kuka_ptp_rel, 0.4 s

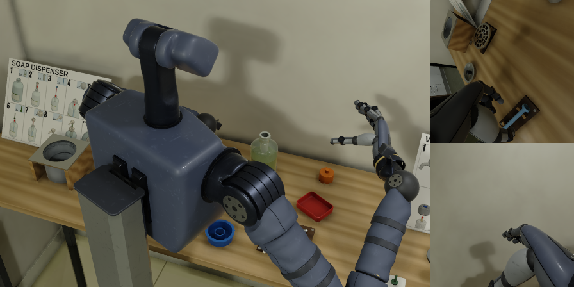R joints 2 45 14 120 118 -47 15, 456 -214 1345, 2 98 -18, 92 5 40, 96, tips 15 -12 123, 21 106 124, 4 106 125, -13 107 122, -28 104 102. L joints 43 49 -77 109 66 -97 160, 340 221 940, -19 -43 -88, 32 -87 36, 32, tips 15 -14 125, 15 -79 126, 6 -44 74, -10 -40 66, -22 -39 59. Torso joints 896. Base. Camera -577 -716 2201, 57 52 -64, 67 -74 -1

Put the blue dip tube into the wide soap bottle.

R: PTP_REL {A1 0.04, A2 0.01, A3 -0.05, A4 -0.02, A5 -0.02, A6 0.01, A7 0.01}
L: PTP_REL {A1 -1.65, A2 -0.62, A3 -0.39, A4 -1.71, A5 -0.51, A6 1.70, A7 -0.19}
L: GRIP(32.1)
